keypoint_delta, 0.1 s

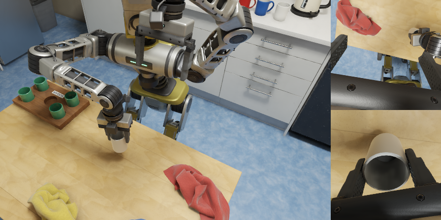R -167 760 580, 0 100 0, 98 -1 -18, 57. L -6 368 493, -10 98 -18, -88 0 48, 110. Base. Camera 1691, 1 72 69, 100 -1 0

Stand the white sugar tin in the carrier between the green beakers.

R464488521506500506494500498 L500500500500500500500500500 B500500500
